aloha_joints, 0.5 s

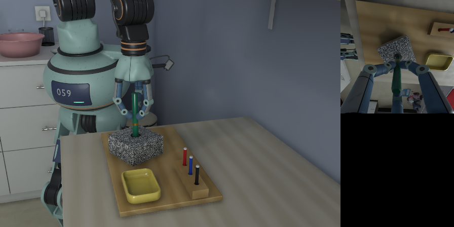R joints -41 33 101 -7 40 42, 370 333 124, 0 1 -100, 100 6 0, 9, tips 0 -13 146, 11 6 146, -11 7 146. Torso joints 280. Base. Camera 1126 563 446, -91 -17 -38, -19 98 2
[-0.707, 0.575, 1.764, -0.122, 0.706, 0.733, 0.07, 0.000, -0.013, 0.146, 0.011, 0.006, 0.146, -0.011, 0.007, 0.146, 0.280, 0.000, 0.000, 0.000]

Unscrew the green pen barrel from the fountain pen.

[-0.705, 0.597, 1.764, -0.125, 0.684, 0.761, 0.00, 0.000, -0.001, 0.140, -0.004, -0.002, 0.138, 0.005, -0.002, 0.136, 0.280, 0.000, 0.000, 0.000]
